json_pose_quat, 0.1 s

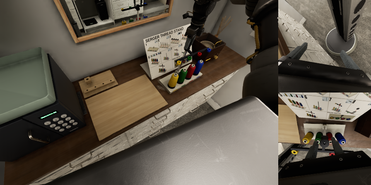R 590 -545 1179, 0 0 -100, 42 -91 0, 44. L 123 202 909, -9 -66 -75, -57 65 -51, 110. Base. Head -22 57. Camera 115 -26 1620, 50 -20 -84, -37 -93 0
{"right": {"position": [0.590, -0.545, 1.179], "rotation": [0.001, 0.977, 0.214, 0.000], "gripper": 0.044}, "left": {"position": [0.123, 0.202, 0.909], "rotation": [0.145, 0.266, -0.896, 0.326], "gripper": 0.110}, "base": [0.000, 0.000, 0.000], "head": [-0.383, 0.997]}

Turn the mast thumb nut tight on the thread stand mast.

{"right": {"rotation": [0.001, 0.898, 0.441, 0.000]}, "head": [-0.381, 0.997]}
